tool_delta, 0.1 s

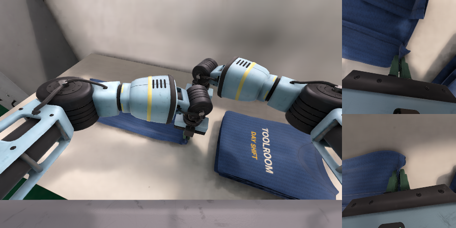R 110 484 415, -5 100 3, 96 6 -26, 8. L 64 483 263, -6 100 1, 97 6 -24, 5. Base. Head 0 52. Camera 1302, 0 79 62, 100 0 0

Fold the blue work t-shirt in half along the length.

R500494486498502500495 L500494486498500500499 B500500500
